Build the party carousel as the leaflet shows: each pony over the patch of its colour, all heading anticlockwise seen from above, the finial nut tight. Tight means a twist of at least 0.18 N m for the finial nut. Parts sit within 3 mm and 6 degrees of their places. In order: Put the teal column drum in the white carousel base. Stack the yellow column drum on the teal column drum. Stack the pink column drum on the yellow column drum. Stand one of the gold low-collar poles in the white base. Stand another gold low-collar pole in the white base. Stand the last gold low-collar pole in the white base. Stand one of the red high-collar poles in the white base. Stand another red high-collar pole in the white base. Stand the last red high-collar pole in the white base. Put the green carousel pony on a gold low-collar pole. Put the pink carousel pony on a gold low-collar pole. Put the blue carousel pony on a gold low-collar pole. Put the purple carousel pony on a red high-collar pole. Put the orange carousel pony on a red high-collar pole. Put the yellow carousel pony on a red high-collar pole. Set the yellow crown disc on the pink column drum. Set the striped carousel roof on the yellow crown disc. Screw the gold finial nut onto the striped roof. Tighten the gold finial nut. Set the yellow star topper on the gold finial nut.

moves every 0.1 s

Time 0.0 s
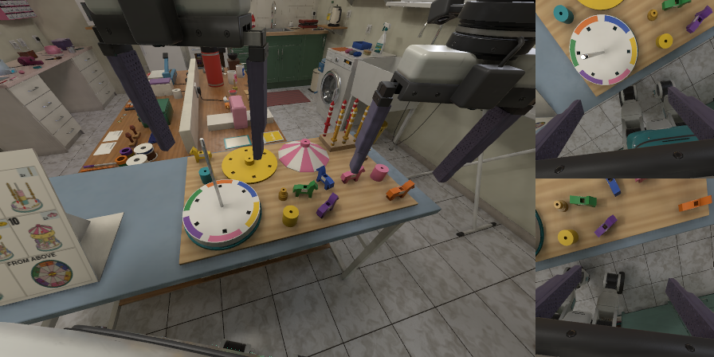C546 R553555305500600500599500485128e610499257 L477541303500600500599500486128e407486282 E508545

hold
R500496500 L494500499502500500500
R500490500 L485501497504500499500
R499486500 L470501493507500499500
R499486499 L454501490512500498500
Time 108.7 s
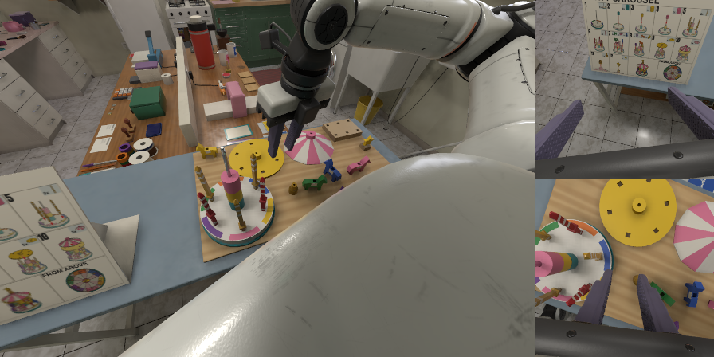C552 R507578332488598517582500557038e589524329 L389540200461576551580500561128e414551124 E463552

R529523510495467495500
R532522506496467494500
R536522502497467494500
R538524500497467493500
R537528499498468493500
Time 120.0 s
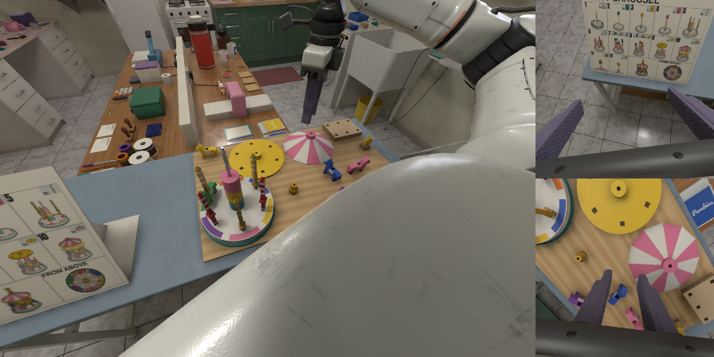C552 R530575362499600500539500592038e594527326 L389539200461576551580500561128e414551124 E463552

R561527492500472499500
R560527489500474499500
R558527489500475500500
R555528489500475500500
R551530490500477499500e524518460
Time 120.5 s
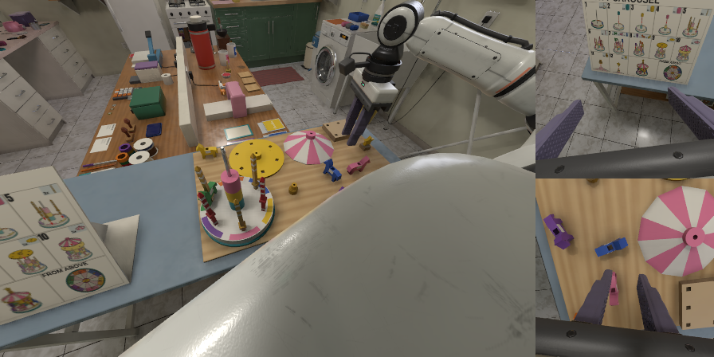C552 R562591357499600500490500600038e615538305 L389540200461576551580500561128e414551125 E463552

R545531491500480499500
R530527494500486500500
R515521497500493500500
R505511499
hold
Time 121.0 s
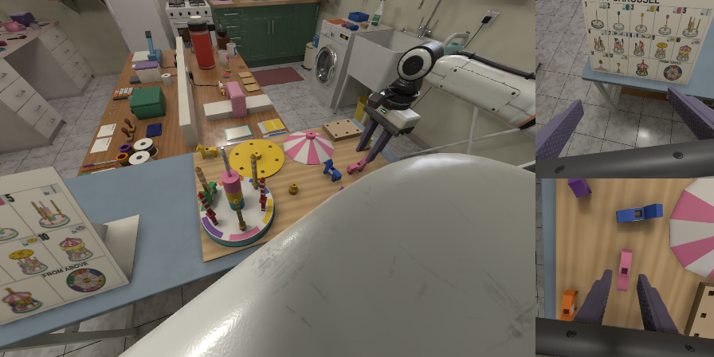C552 R576603354499600500469500595038e620542293 L389540200461576551580500561128e414551124 E463552

R500500500
hold
R500501500
R500506500
R500513500500499499500
R500523500
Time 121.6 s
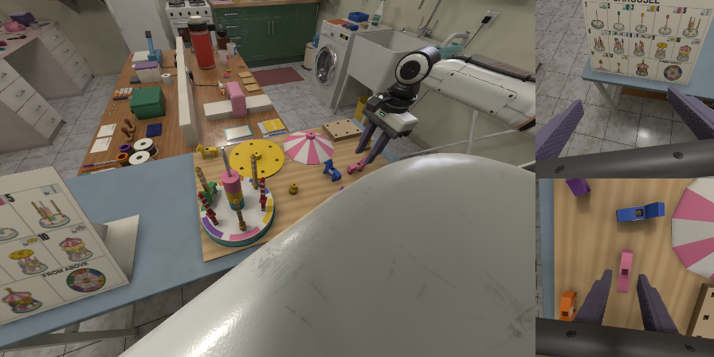C552 R576606354500600500469500595038e620542293 L389540200461576551579500561128e414551124 E463552

R499529500500500500500
R500524500
R500515500
R500507500
hold
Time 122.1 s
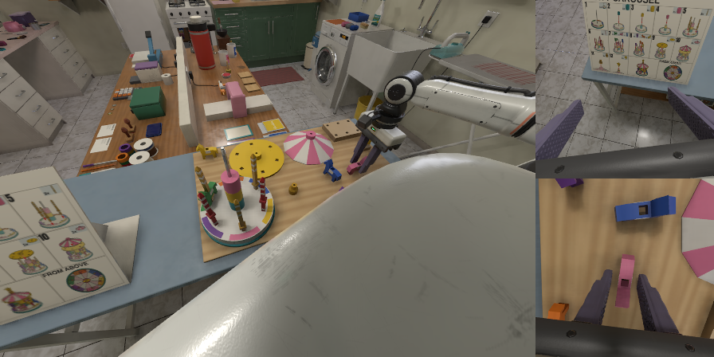C552 R576617354500600500469500595038e620541294 L389540200461576551580500561128e414551124 E463552

hold
R500500500500500500462
hold
hold
hold
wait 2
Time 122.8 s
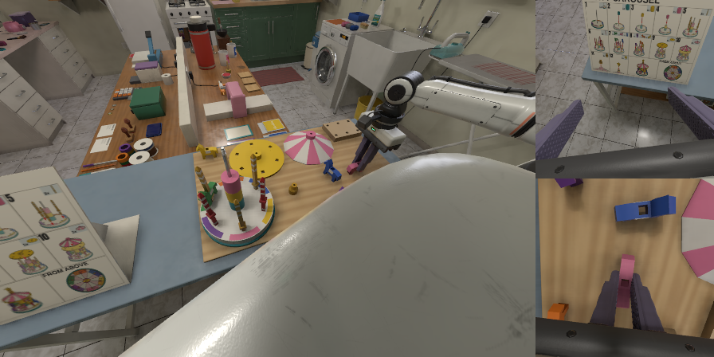C552 R576617354500600500469500595017e620541294 L389540200461576551579500561128e414551124 E463552

hold
hold
R500490500e500504499
R498478499
R489462494
R480450488
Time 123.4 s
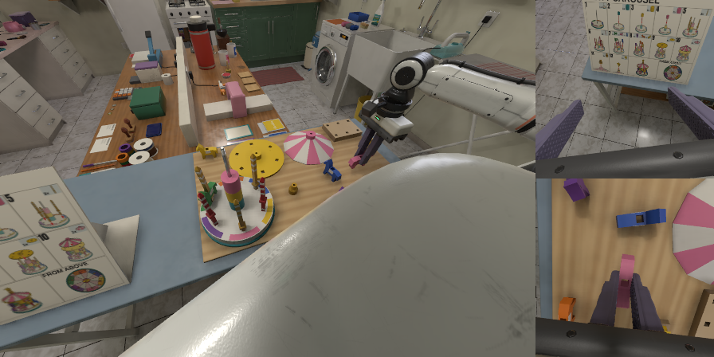C552 R573605352500600501469499595017e620542293 L389540200461576551579500561128e414551124 E463552

R469448481
R459453474e491497520
R452460471
R449464469
R447469467
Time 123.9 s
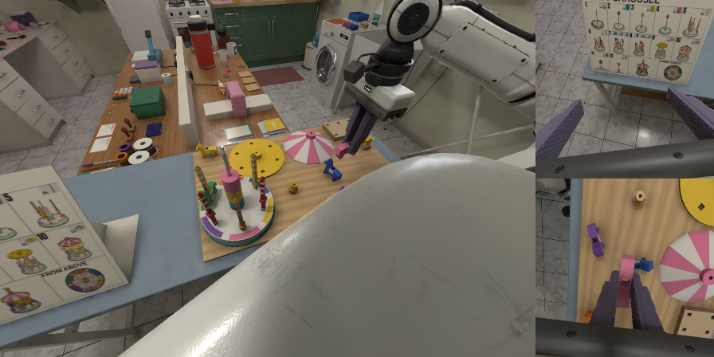C552 R550581338501600501469499595017e615538304 L389539200461576551579500561128e413550125 E463552

R445473465
R443476465
R443477465e458469539
R443479465
R443481464
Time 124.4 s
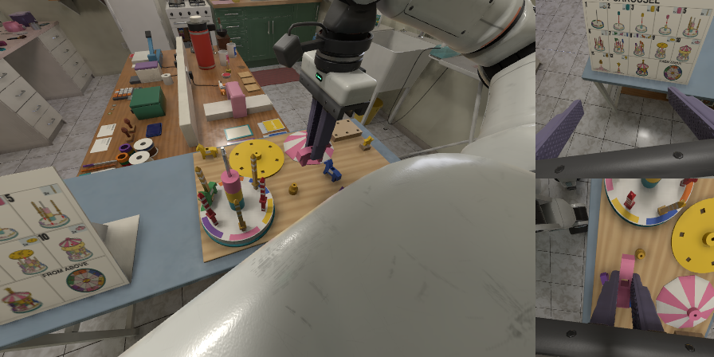C552 R520569320501600501469499595017e594524325 L389540200461576551579500561128e414551124 E463552

R443485464
R443487465e438467519
R444492466e437469512
R446497466e437475506
R452508470e443486503
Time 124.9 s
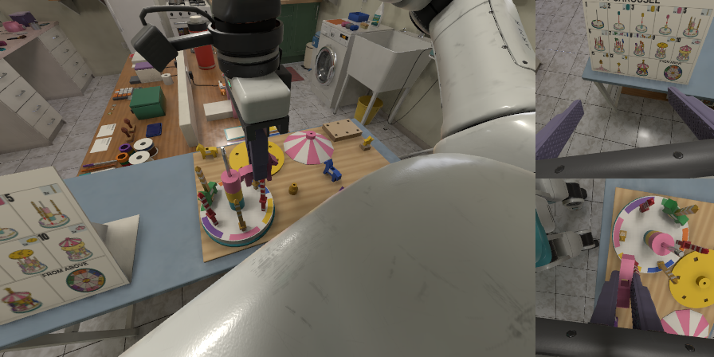C552 R491564301501600501469500595017e560507335 L389540200461576551579500561128e414551125 E463552

R460517476e454494501
R475522485
R489522493
R497514497
hold
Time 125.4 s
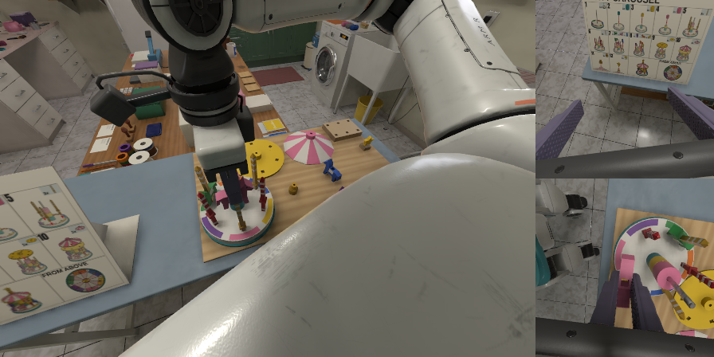C552 R482573296500600500469500595017e546508335 L389540200461576551579500561128e414551124 E463552

hold
R500500500
hold
R500502501
R500504501
R500505500
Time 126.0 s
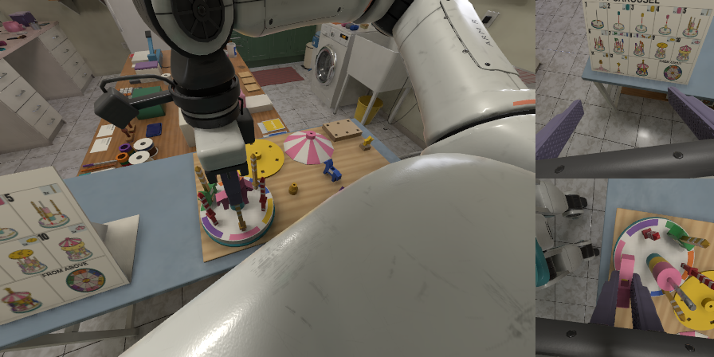C552 R482574296500600500469500595017e546508336 L389540200461576551579500561128e414551124 E463552

R500505500
R500506500
R500506500
R500506500
R500506500
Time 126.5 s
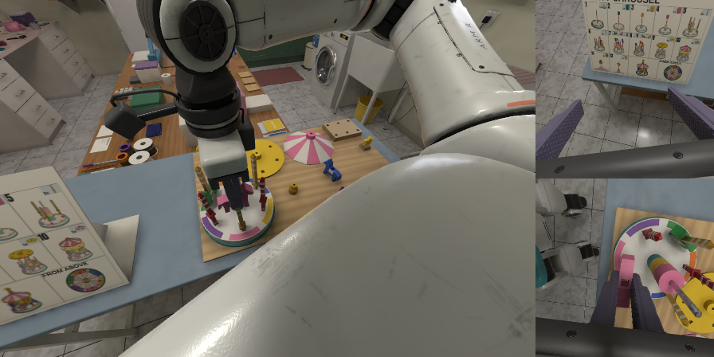C552 R482577296500600500469500595017e546510336 L389540200461576551579500561128e414551124 E463552

R500505500
R500503500
hold
hold
R500505500
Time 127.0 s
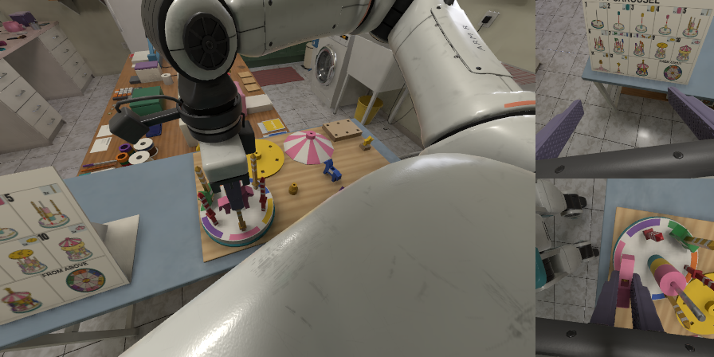C552 R482579296500600500469500595017e546510336 L389540200461576551579500561128e414551124 E463552

R500511500
R500520500
R500528499
R500534500e494512502
R500537500
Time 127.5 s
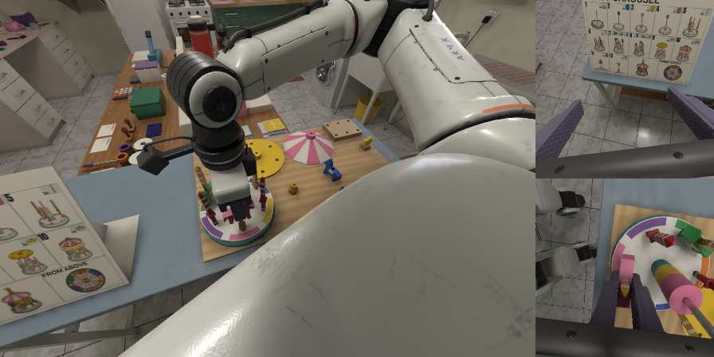C552 R482593296500600500469500595017e544516338 L389540200461576551579500561128e414551124 E463552

R500535500500500500500
R500530500
R500521500
R500513500
R500506500
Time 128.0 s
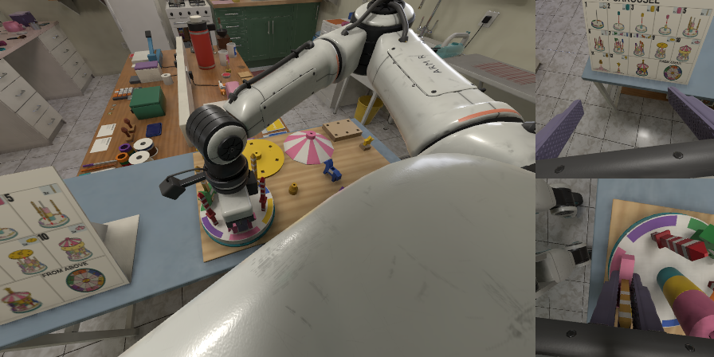C552 R482605296500600500469500595017e541523339 L389540200461576551580500561128e414551125 E463552

hold
hold
R500500500
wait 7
R500500500500500500514
hold
hold
hold
hold
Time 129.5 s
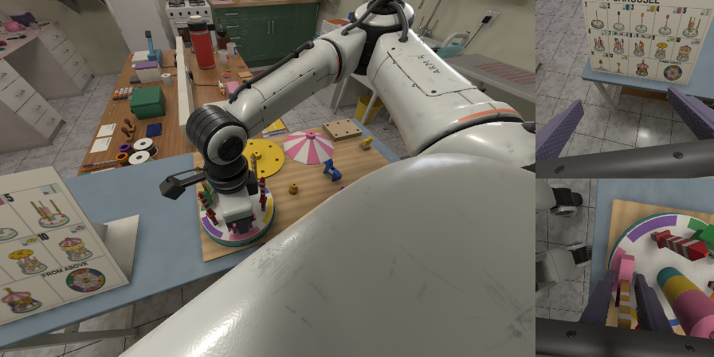C552 R482605296500600500469500595031e541523339 L389540200461576551579500561128e414551124 E463552

hold
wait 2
R500491500
R501480500
R502463501500501500500
R504449502500502500500
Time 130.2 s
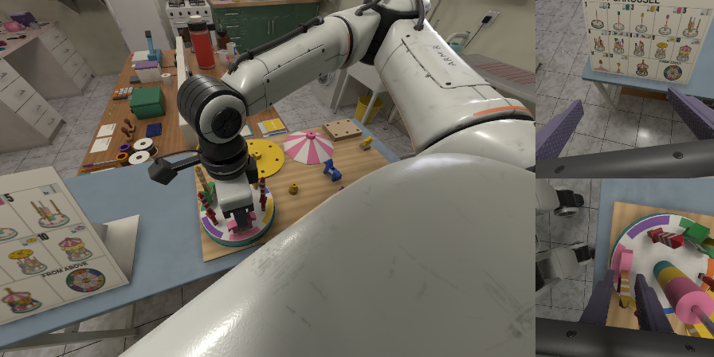C552 R483593296500600500470500595031e544519339 L389540200461576551580500561128e414551124 E463552

R508440503500504500500e518471493
R516439505500506499507e524471491
R526449508500511499500
R536464511500515499500
R546486515500519499500
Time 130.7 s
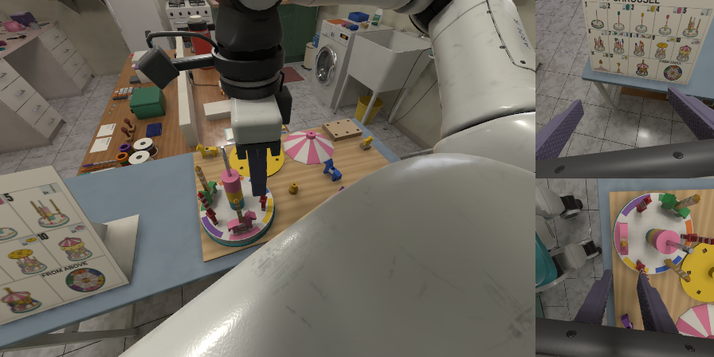C552 R496567301500600501488499599038e560507335 L389539200461576551580500561128e414551125 E463552

R554505518500523499500
R557518522499525500500
R556524526500526500500
R554527531500527499500
R550527536500527498500
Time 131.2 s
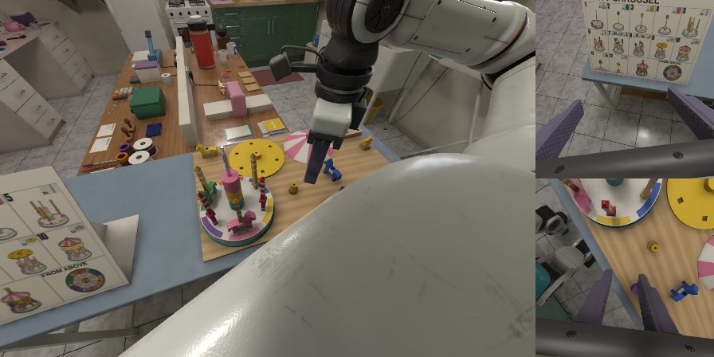C552 R525578315499600500535501594038e595525324 L389539200461576551580500561128e414551125 E463552

R546527541500526498500
R543527545500526499500
R540527548501526499500
R536528549501525499500
R532530546501522499500
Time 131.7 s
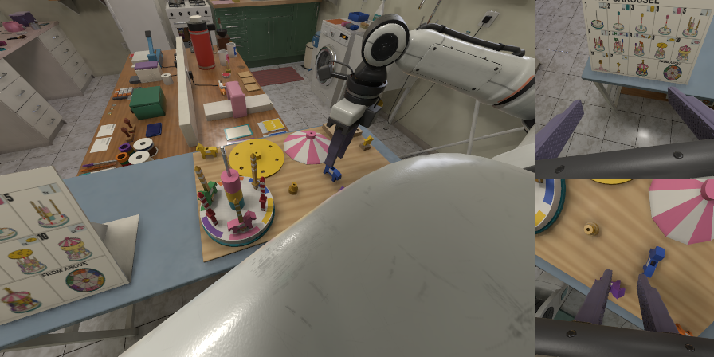C552 R546592339499600499574502567038e612537308 L389539200461576551580500561128e414551125 E463552

R528532540501519499500e505506491
R519529526501513499500e501504496
R510522513502506499500e500503498
R504512505502502499500
hold
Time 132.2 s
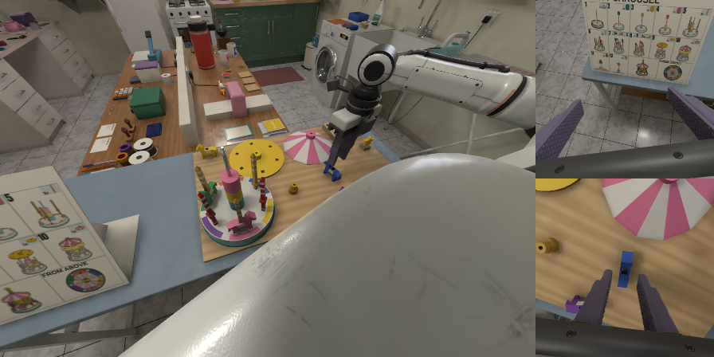C552 R553603349500600500584500555038e614539306 L389540200461576551579500561128e414551125 E463552

hold
hold
R500506500
R500514500
R500523500
R500529500
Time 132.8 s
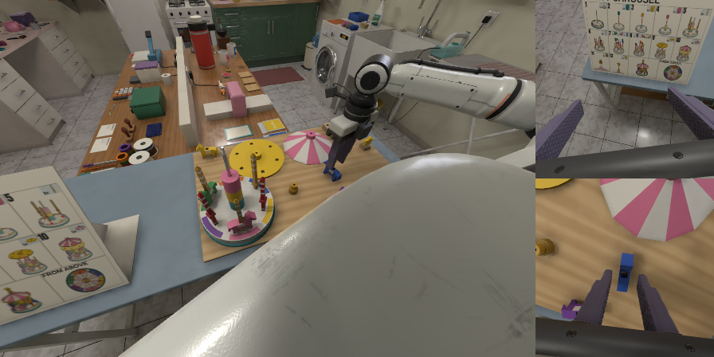C552 R553609349500600500584500555038e614539306 L389539200461576551579500561128e414551125 E463552

R500524500
R500516500
R500507500
R500502500
hold
R500500500500500500462
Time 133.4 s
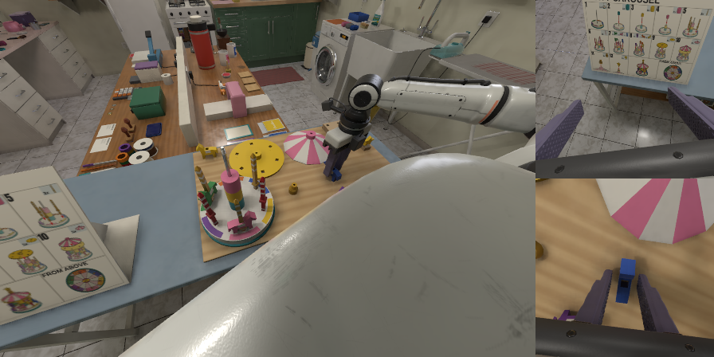C552 R552617349500600500584500555038e614538306 L389539200461576551580500561128e414551125 E463552

hold
hold
hold
hold
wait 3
R499490500
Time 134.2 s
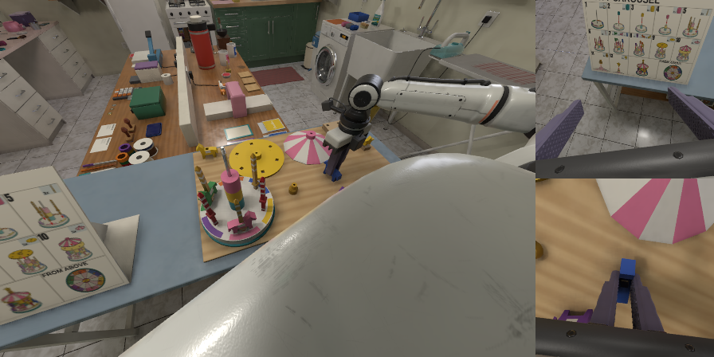C552 R552617349500600500584500555017e614538306 L389539200461576551579500561128e414551124 E463552

R496479501500499500500
R485465502500498500500
R470456504500497500500
R456457505499496499500
R446462506499494499500
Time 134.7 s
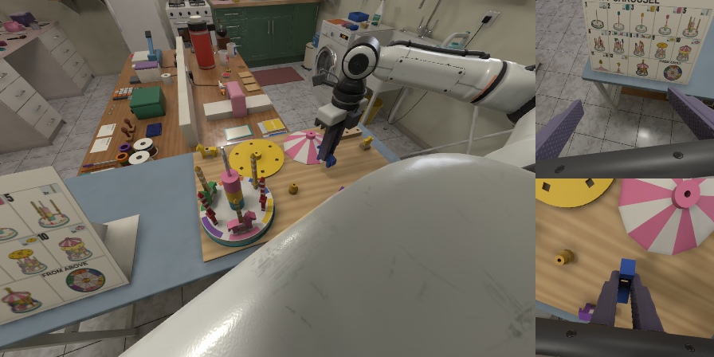C552 R541598350500600500581500558017e607535315 L389539200461576551579500561128e414551125 E463552

R442465502500494500500e456475538
R441467496500494501500e455473532
R443467488500493501500e455474526
R445468479500493501500e457476520
R448469470500494501500e458476515
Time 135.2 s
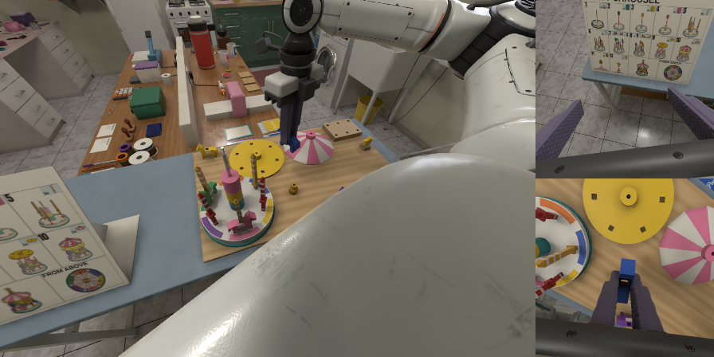C552 R509580346501600500573499568017e582521332 L389540200461576551579500561128e414551124 E463552

R453471464500494501500
R459479465500494501500
R466489471500495500500
R479502482499497500500
R491510492
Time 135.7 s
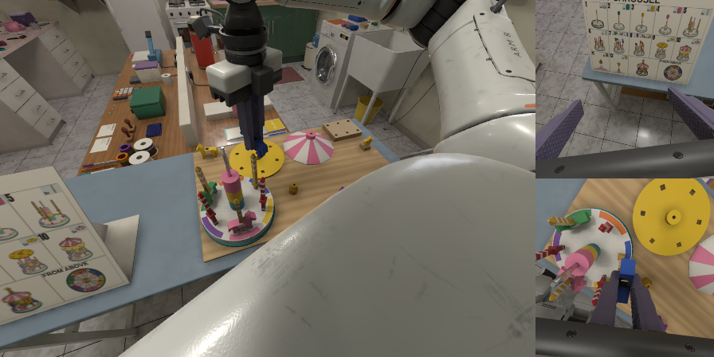C552 R490571330501600501567499575017e563513336 L389540200461576551579500561128e414551125 E463552

R498509497
hold
hold
hold
hold
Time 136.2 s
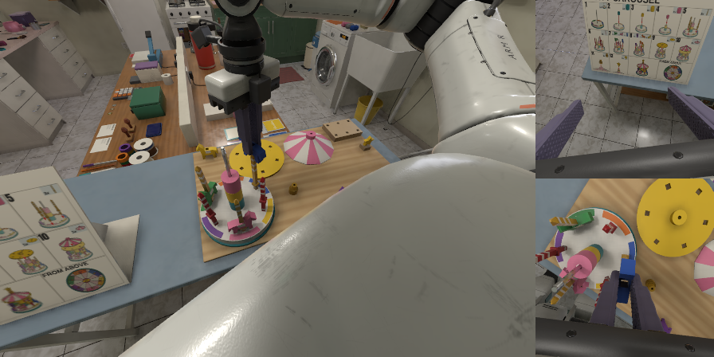C552 R489573329500600500567500575017e563513336 L389540200461576551580500561128e414551124 E463552

R501500501501500501500
R502501501
R501503500
R500505500
R500506500
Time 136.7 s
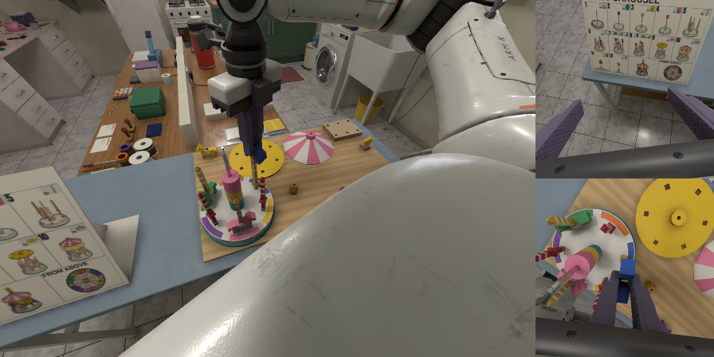C552 R489575329500600501567500575017e564514336 L389540200461576551579500561128e414551124 E463552

R500506500
R500506500
R500506500e502498499
R500505500e502498499
R500503499
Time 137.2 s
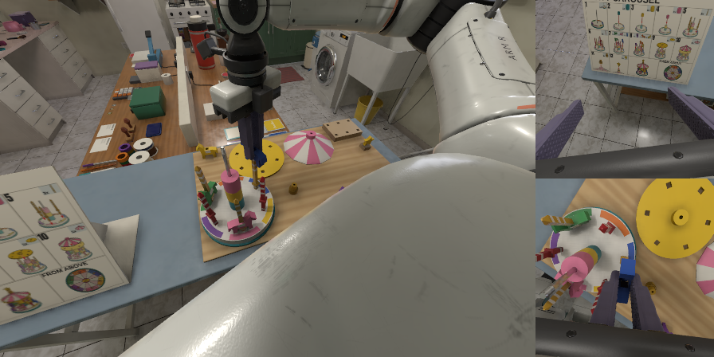C552 R489578329500600501567500575017e564514336 L389539200461576551579500561128e414551125 E463552

hold
hold
R500504500
R500511501
R500520501
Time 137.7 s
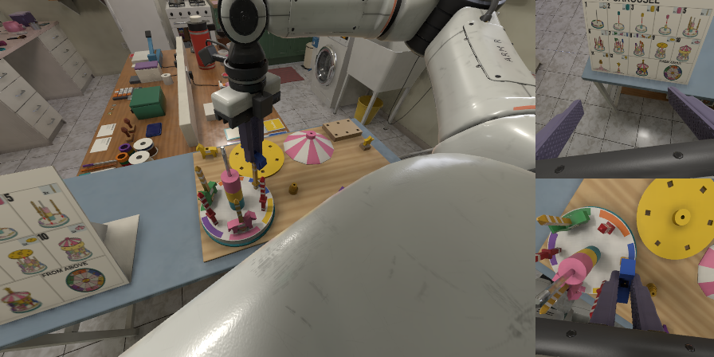C552 R489581329500600501567500575017e564515336 L389539200461576551580500561128e414551125 E463552

R500529500500500501500
R500535500
R500536500
R500534500
R500531500e497509502
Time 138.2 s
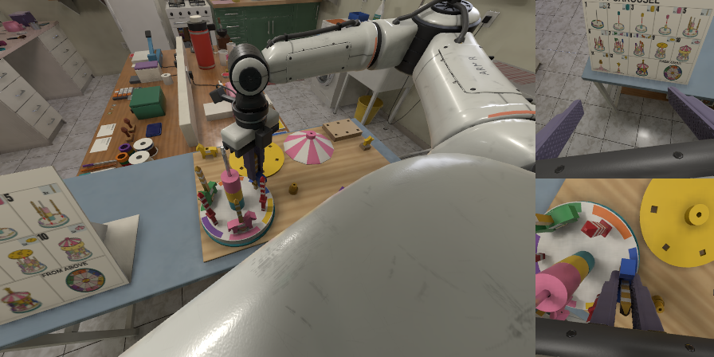C552 R489600329499600501567500575017e564523338 L389539200461576551579500561128e414551125 E463552

R500522500
R500513500
R500506500
hold
hold
R500499500500500500514
